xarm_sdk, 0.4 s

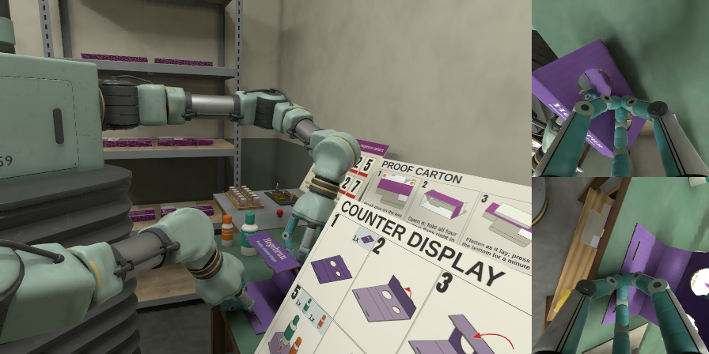R 386 223 14, 6 59 -81, 65 59 48, 0, tips 0 -3 145, 8 6 146, -5 7 145. L 458 319 87, -20 -27 -94, 56 76 -33, 0, tips 0 8 146, 6 -2 144, -6 -2 144. Base. Camera 730 -273 413, -50 84 -22, 86 52 3
right.set_servo_cartesian([385.9, 222.5, 14.1, 149.3, -20.2, 143.9])
right.set_gripper_position(0)
right.move_thumb(0.0, -3.2, 144.8)
right.move_index(7.9, 5.7, 145.9)
right.move_middle(-5.4, 7.1, 144.6)
left.set_servo_cartesian([457.9, 319.2, 86.8, -160.6, -0.1, 143.5])
left.set_gripper_position(0)
left.move_thumb(0.0, 8.2, 146.2)
left.move_index(6.3, -2.3, 144.2)
left.move_middle(-6.4, -2.3, 144.4)
base.move(0.0, 0.0, 0.0)

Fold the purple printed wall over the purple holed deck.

right.set_servo_cartesian([385.6, 222.6, 12.0, 149.4, -20.3, 143.9])
right.move_thumb(0.0, 3.1, 141.4)
right.move_index(0.6, 0.8, 141.2)
right.move_middle(-0.6, 0.3, 141.4)
left.set_servo_cartesian([460.9, 324.9, 65.4, -159.0, 0.1, 143.6])
left.move_thumb(0.0, 3.9, 144.8)
left.move_index(0.4, -0.4, 140.6)
left.move_middle(0.3, -0.4, 140.8)
base.move(0.1, 0.0, 0.0)
